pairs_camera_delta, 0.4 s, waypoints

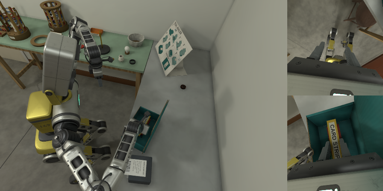R -4 175 924, 21 9 97, 89 40 -23, 28. L -267 -92 942, -7 61 79, 29 77 -57, 63. Base. Camera 907, 7 -61 -79

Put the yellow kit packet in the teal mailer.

R: position x=-1 y=+8 z=+9 rotation rx=+0.0 ry=+0.1 rz=+0.0 grip=-6 | L: position x=+0 y=+0 z=+0 | base forward=+0 left=+0 turn_left=+0.0
